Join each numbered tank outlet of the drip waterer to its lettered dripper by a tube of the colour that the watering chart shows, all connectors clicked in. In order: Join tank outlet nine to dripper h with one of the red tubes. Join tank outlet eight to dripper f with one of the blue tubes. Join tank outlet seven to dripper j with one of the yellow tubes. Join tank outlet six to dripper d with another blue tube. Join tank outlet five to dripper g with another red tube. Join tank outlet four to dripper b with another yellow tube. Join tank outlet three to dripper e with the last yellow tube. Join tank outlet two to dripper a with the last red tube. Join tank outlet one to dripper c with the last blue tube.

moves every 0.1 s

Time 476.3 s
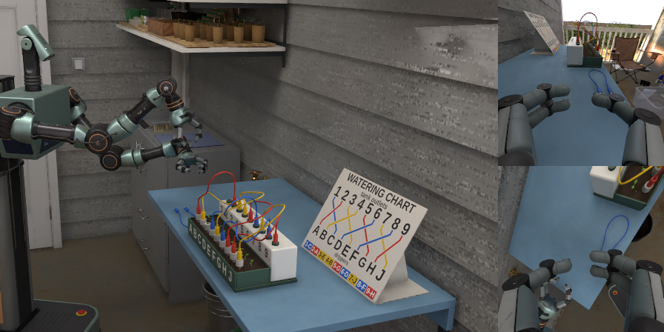C517 R452652797540592502439528426023t500479630i512519631m488519631e365647792 L449691842533520408406501466028t500523630i512478630m488478631e352697903

R495521501501504504500 L501504491494500499500
R493536501502506508500
R491544502502507510500 L500500497498499500500
R487553503502509512500
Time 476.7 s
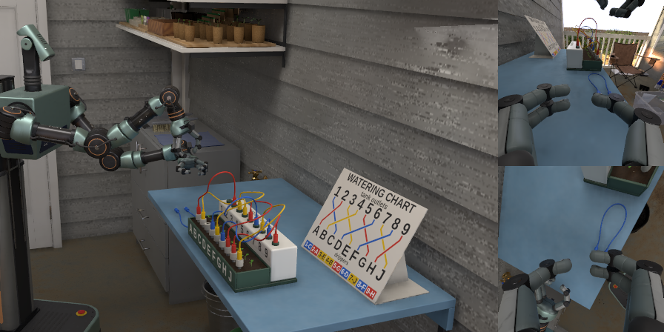C517 R449665797531595502431524431023t500479630i512519631m488519631e364652793 L449693839534514407406500466028t500523630i512478630m488478631e351697902

R484556504501510512500
R481557504501510512500 L499499500
R479557504501510513500
R478554504501510512500
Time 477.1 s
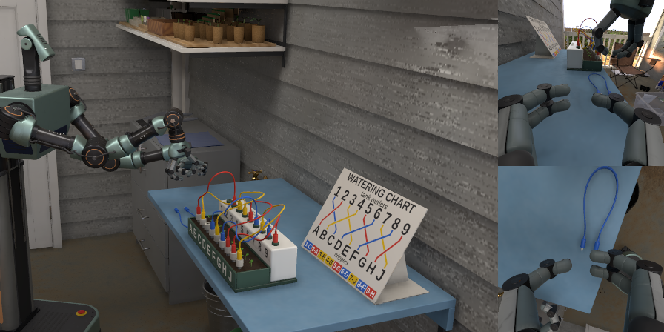C517 R442689799514599501419512442023t500479630i512519631m488519631e361662795 L449693839534514407406500465028t500523630i512478630m488478631e351698902

R479547504500509511500
R482535503500506508500
R485525503500504506500
R491513501500503503500
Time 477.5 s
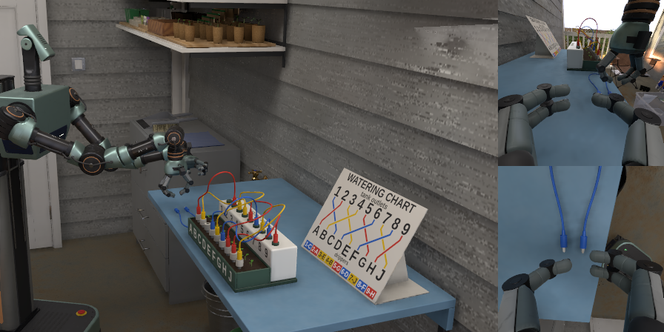C517 R435705801501600500413502451023t500479630i512519631m488519631e357669796 L449693839534514407406500465028t500523630i512478630m488478631e351698902

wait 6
R499499499
hold
hold
hold
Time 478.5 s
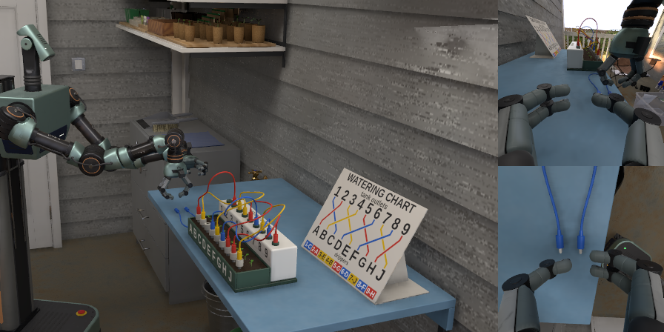C517 R434707801500600500412500452023t500479630i512519631m488519631e357669796 L449693839534514407406500465028t500523630i512478630m488478631e351698902

R501506494500499500500
R504514490
R505519488500499501500
R504519489
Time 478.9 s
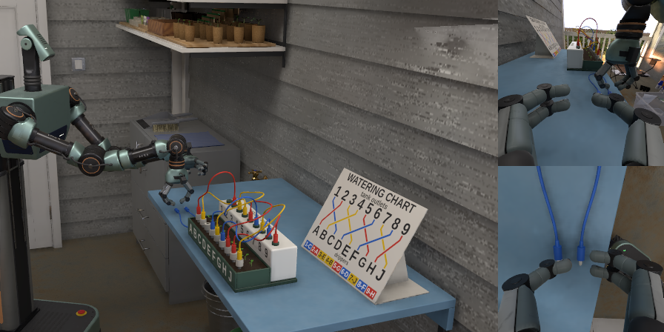C517 R436713797499600500413499451023t500479630i512519631m488519631e358669794 L449693839534514407406500465028t500523630i512478630m488478631e351698902

R501515492
R497512496
R495508497
R494505497
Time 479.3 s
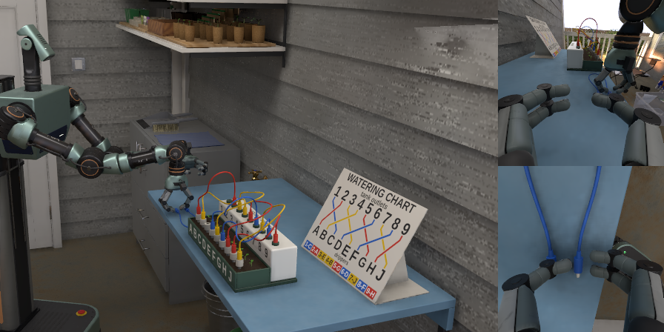C517 R436717795499600500413500451023t500479630i512519631m488519631e357671792 L449693839534514407406500465028t500523630i512478630m488478631e351698902

R492504496
R492504496
R494505496
R496505498
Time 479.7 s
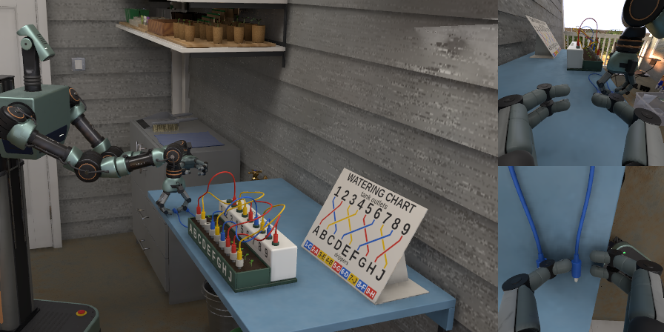C517 R434720794500600500413500451023t500479630i512519631m488519631e355674792 L449693839534514407406500465028t500523630i512478630m488478631e351698902

R497504499t500501500
hold
hold
hold
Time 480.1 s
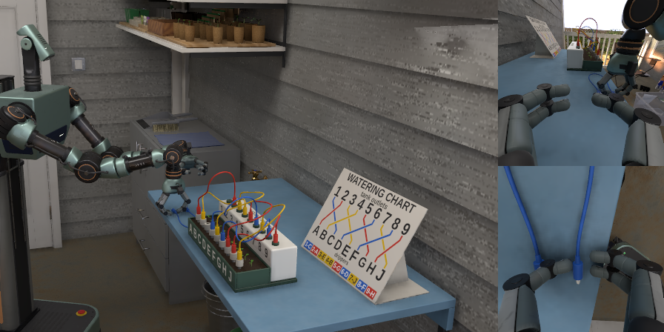C517 R433720794500600500413500451022t500480629i512519630m488519630e355675792 L449693839534514407406500465028t500523630i512478630m488478631e351698902

hold
Rt500505500i500495500m500495500
hold
Ri500495500m500495500
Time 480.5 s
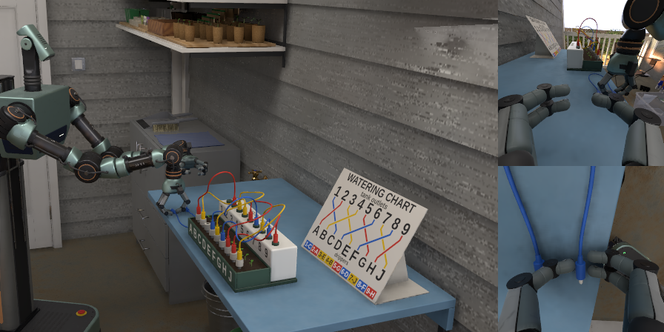C517 R433720794500600500413500451014t500484629i512515630m488516630e355675792 L449693839534514407406500465028t500523630i512478630m488478631e351698902

Rt500503500i500495500m500495500
Ri500495500m500495500
Rt500500501i500495500m500498500
Rt500498500i500495500m500501500
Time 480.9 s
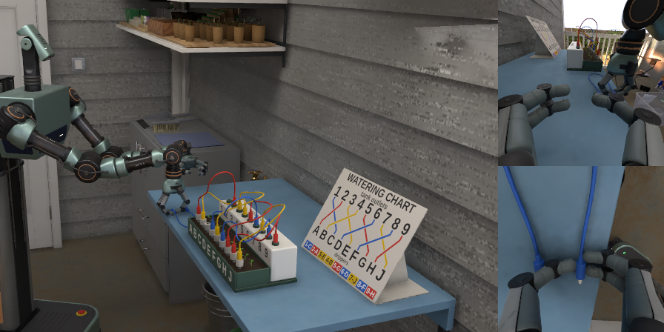C517 R433720794499600500413500451009t500485629i512510631m488512631e355675792 L449693839534514407406500465028t500523630i512478630m488478631e351698902

Rt500502499i500499499m500498499
Rt500508496i500495497m500493497
Rt500513493i500492495m500489495
Rt500513492i500490494m500488494
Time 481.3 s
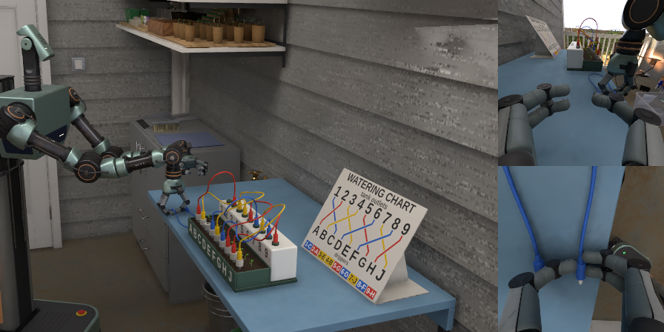C517 R433720794499600500413500451006t500487628i512509630m488511630e355675792 L449693839534514407406500465028t500523630i512478630m488478631e351698902

hold
Rt500512493
Ri500490495
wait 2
R499496500
R499490500
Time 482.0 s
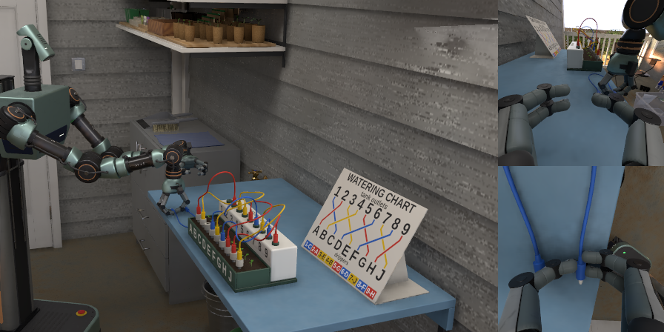C517 R433720794499600500413499451006t500487629i512509630m488511630e355675792 L449693839534514407406500465028t500523630i512478630m488478631e351698902

R500480500500499499500
R500472500500498499500
R503462502501494498500
R509452506502488495500
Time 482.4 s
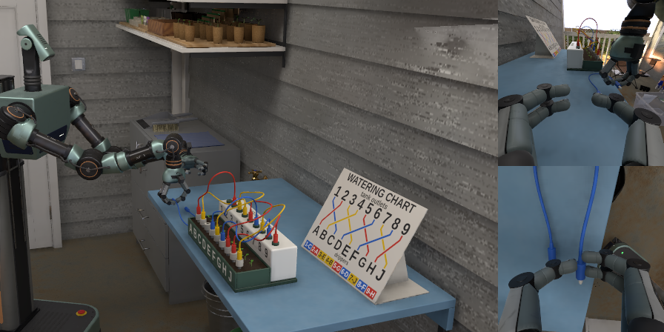C517 R435707795502600501416502446006t500487629i512509630m488511630e356672792 L449693839534514407406500465028t500523630i512478630m488478631e351698902

R514444510503480492500
R515441512504474490500
R515438513503471489500
R514435514502469487500
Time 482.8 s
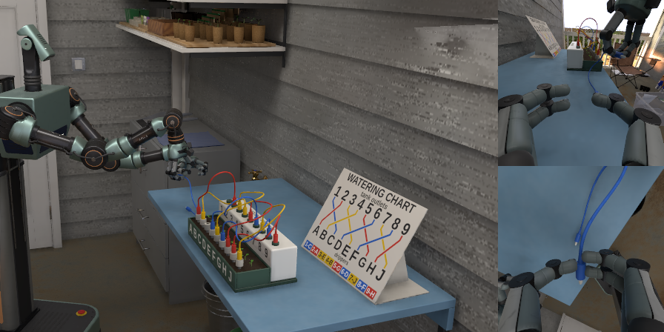C517 R442683800515599508443515419006t500487629i512509630m488511630e361662793 L449693839534514407406500465028t500523630i512478630m488478631e351698902

R512435514501469487500
R509435514500469487500
R506434513499470486500
R504435513498470485500
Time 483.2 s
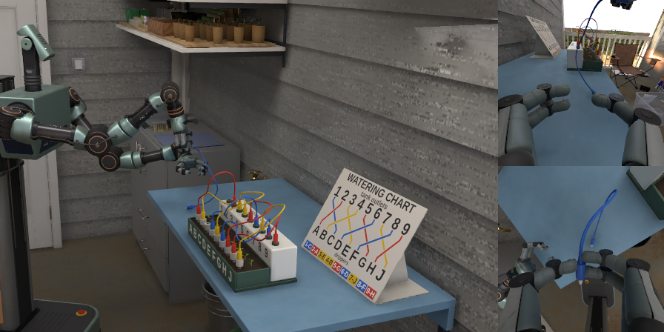C517 R446657806528595516485521403006t500487629i512509630m488511630e365649793 L449693839534514407406500465028t500523630i512478630m488478631e351698902

R502433512497470483500
R500433511495471482500
R499435510495474481500
R498437510494475481500
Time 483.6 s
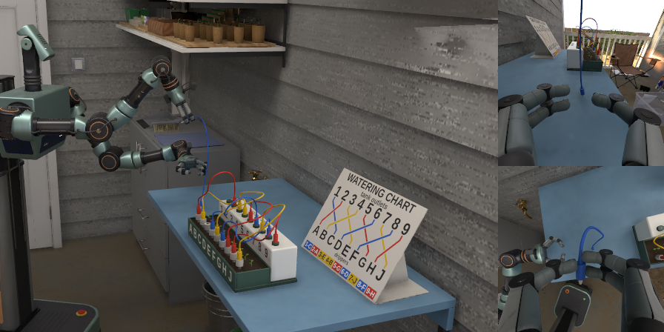C517 R447629811543587524529512405006t500487629i512509630m488511630e366637792 L449693839534514407406500465028t500523630i512478630m488478631e351698902

R496449508495480484500
R495461505496485487500
R496474503497490492500
hold
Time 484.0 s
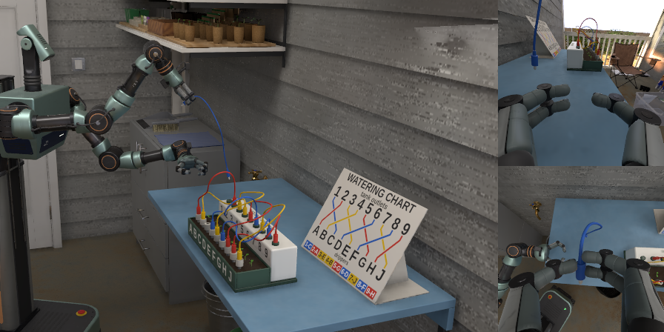C517 R447615813551581528548500412006t500487629i512509630m488511630e366629792 L449693839534514407406500465028t500523630i512478630m488478631e351698902

R499497500500499499500
hold
hold
hold
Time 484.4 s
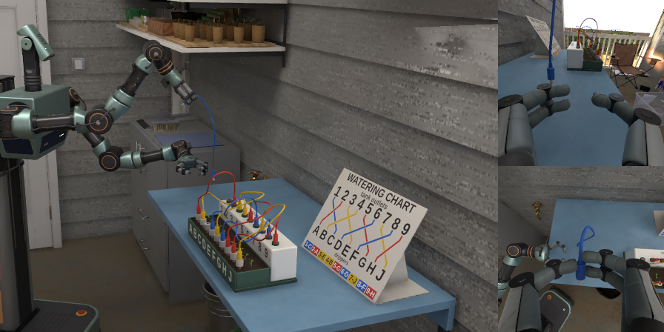C517 R447615813551581528548500412006t500487629i512509630m488511630e366629792 L449693839534514407406500465028t500523630i512478630m488478631e351698902

hold
hold
hold
hold
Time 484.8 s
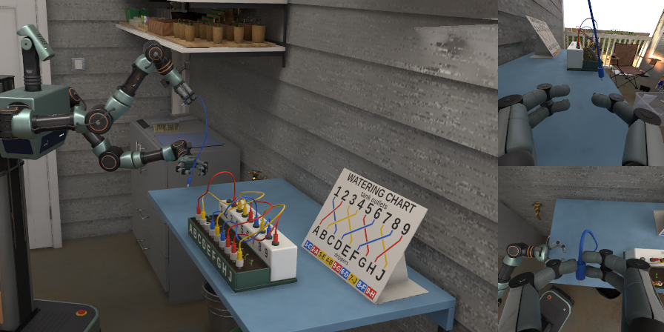C517 R447615813551581528548500412006t500487629i512509630m488511630e366629792 L449693839534514407406500465028t500523630i512478630m488478631e351698902

hold
hold
hold
hold
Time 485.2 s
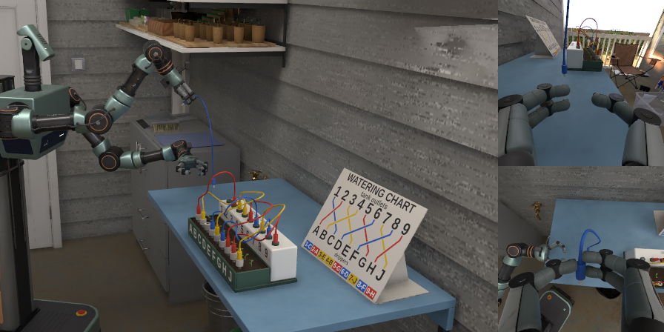C517 R447615813551581528548500412006t500487629i512509630m488511630e366629792 L449693839534514407406500465028t500523630i512478630m488478631e351698902

hold
hold
hold
hold
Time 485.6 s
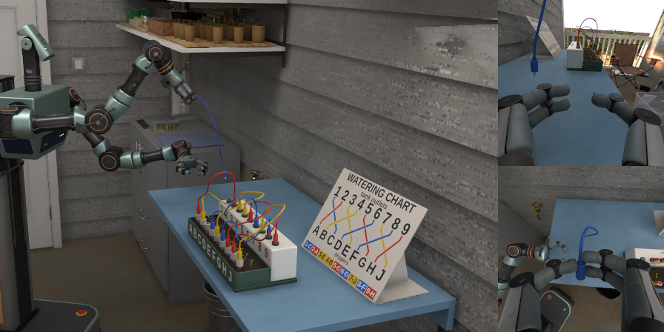C517 R447615813551581528548500412006t500487629i512509630m488511630e366629792 L449693839534514407406500465028t500523630i512478630m488478631e351698902

hold
hold
hold
hold
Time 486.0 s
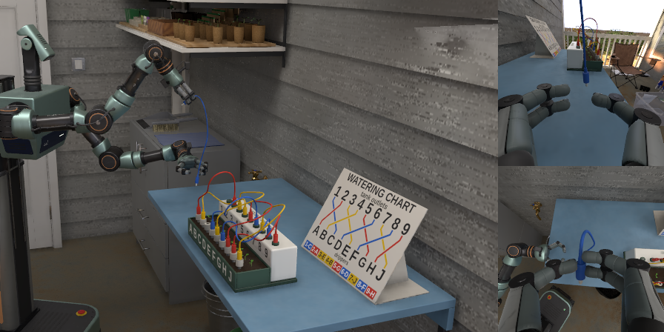C517 R447615813551581528548500412006t500487629i512509630m488511630e366629792 L449693839534514407406500465028t500523630i512478630m488478631e351698902

hold
hold
hold
hold
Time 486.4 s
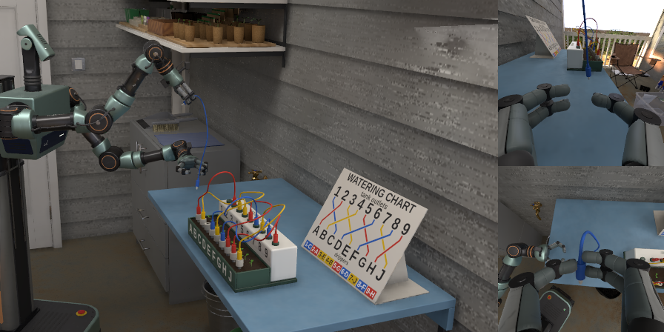C517 R447615813551581528548500412006t500487629i512509630m488511630e366629792 L449693839534514407406500465028t500523630i512478630m488478631e351698902

hold
hold
hold
hold
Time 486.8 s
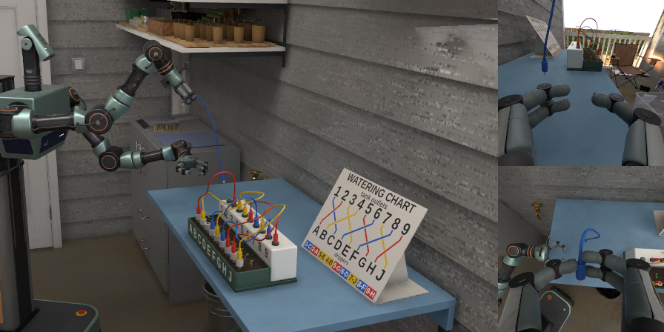C517 R447615813551581528548500412006t500487629i512509630m488511630e366629792 L449693839534514407406500465028t500523630i512478630m488478631e351698902

hold
hold
hold
hold
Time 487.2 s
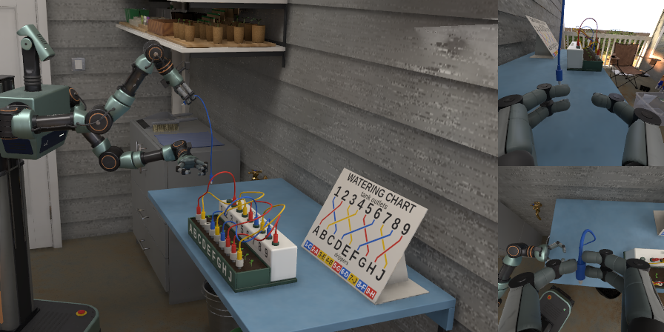C517 R447615813551581528548500412006t500487629i512509630m488511630e366629792 L449693839534514407406500465028t500523630i512478630m488478631e351698902

hold
hold
hold
hold
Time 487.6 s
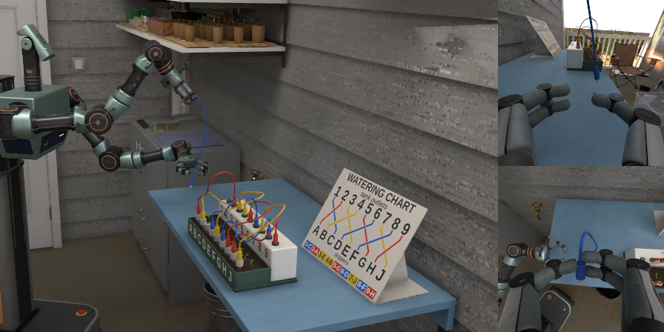C517 R447615813551581528548500412006t500487629i512509630m488511630e366629792 L449693839534514407406500465028t500523630i512478630m488478631e351698902

hold
hold
hold
hold
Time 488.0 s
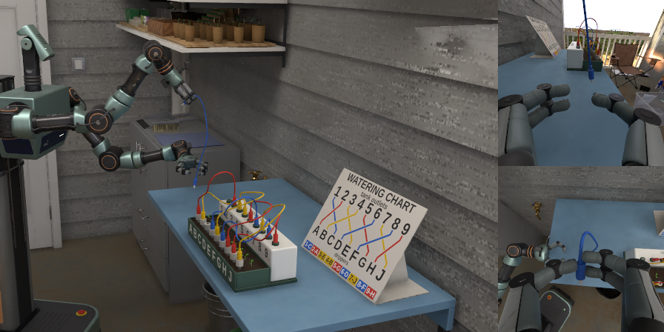C517 R447615813551581528548500412006t500487629i512509630m488511630e366629792 L449693839534514407406500465028t500523630i512478630m488478631e351698902

hold
hold
hold
hold
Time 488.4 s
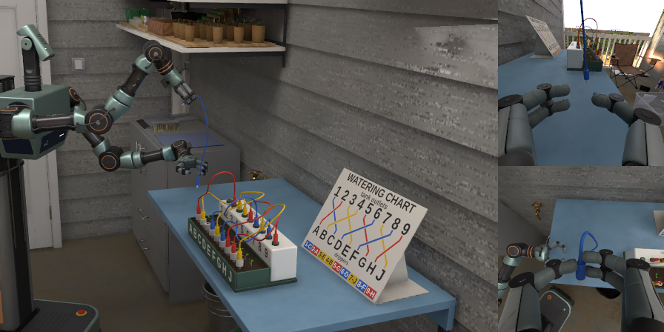C517 R447615813551581528548500412006t500487629i512509630m488511630e366629792 L449693839534514407406500465028t500523630i512478630m488478631e351698902

hold
hold
hold
hold
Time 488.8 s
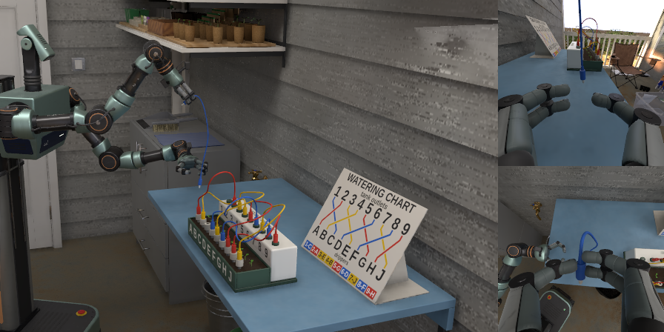C517 R447615813551581528548500412006t500487629i512509630m488511630e366629792 L449693839534514407406500465028t500523630i512478630m488478631e351698902

hold
hold
hold
hold
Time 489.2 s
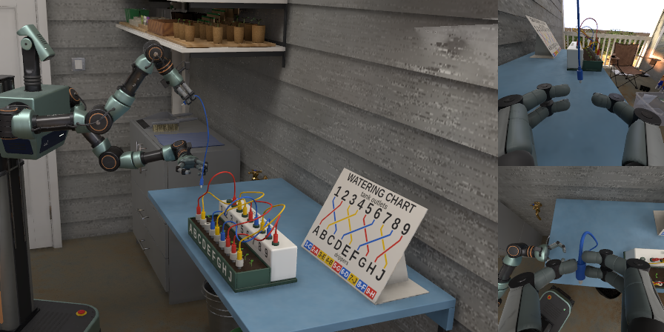C517 R447615813551581528548500412006t500487629i512509630m488511630e366629792 L449693839534514407406500465028t500523630i512478630m488478631e351698902

hold
hold
hold
hold
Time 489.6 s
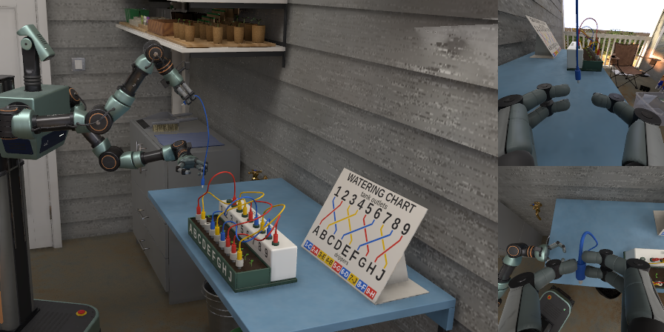C517 R447615813551581528548500412006t500487629i512509630m488511630e366629792 L449693839534514407406500465028t500523630i512478630m488478631e351698902

hold
hold
hold
hold
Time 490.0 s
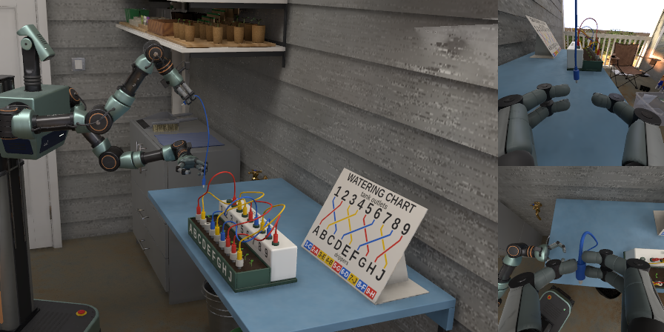C517 R447615813551581528548500412006t500487629i512509630m488511630e366629792 L449693839534514407406500465028t500523630i512478630m488478631e351698902

hold
hold
hold
hold
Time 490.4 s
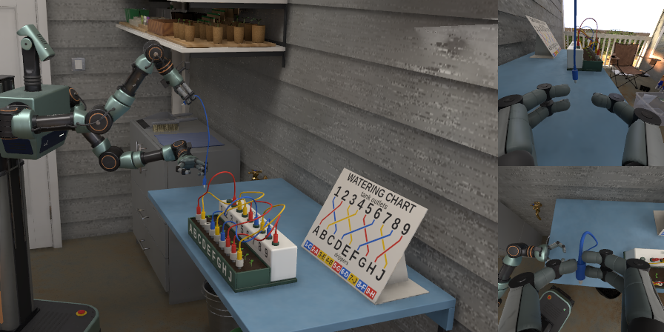C517 R447615813551581528548500412006t500487629i512509630m488511630e366629792 L449693839534514407406500465028t500523630i512478630m488478631e351698902

hold
hold
hold
hold
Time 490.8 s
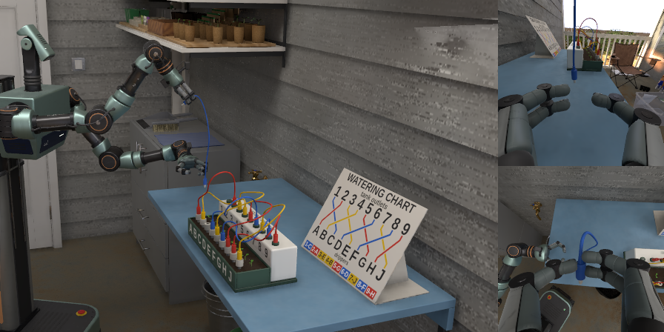C517 R447615813551581528548500412006t500487629i512509630m488511630e366629792 L449693839534514407406500465028t500523630i512478630m488478631e351698902

hold
hold
hold
hold
hold
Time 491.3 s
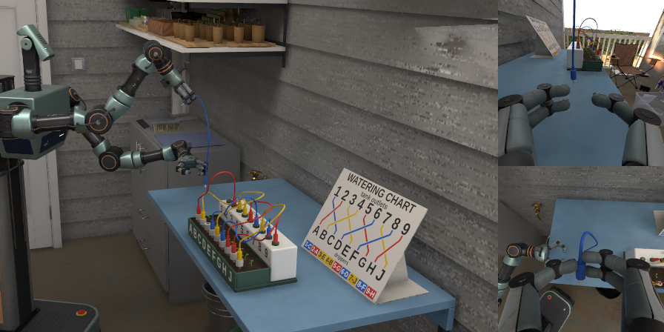C517 R447615813551581528548500412006t500487629i512509630m488511630e366629792 L449693839534514407406500465028t500523630i512478630m488478631e351698902

hold
hold
hold
hold
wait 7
